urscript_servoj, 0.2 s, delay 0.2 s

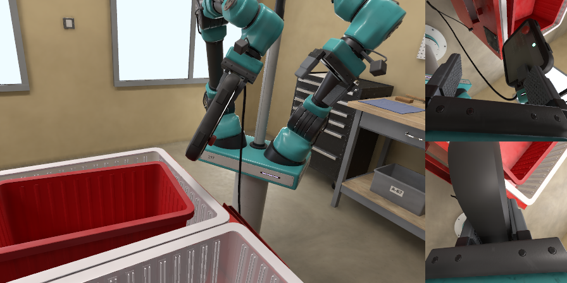R joints -37 35 73 136 -75 -153, 588 76 442, 43 -24 -87, 24 -90 37, 34. L joints -6 8 90 9 62 -144, 562 288 487, 33 -48 -81, 49 -65 58, 94. Camera 1297 385 618, -83 -40 -38, -46 88 8
servoj([-0.6537, 0.6160, 1.2777, 2.3676, -1.3126, -2.6718]) # right
rq_move(163) # right
servoj([-0.1035, 0.1369, 1.5728, 0.1555, 1.0801, -2.5160]) # left
rq_move(1) # left

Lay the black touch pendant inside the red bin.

servoj([-0.5438, 0.6373, 1.1659, 2.4884, -1.2934, -2.3395]) # right
rq_move(254) # right
servoj([-0.1044, 0.1246, 1.5871, 0.1417, 1.0788, -2.5158]) # left
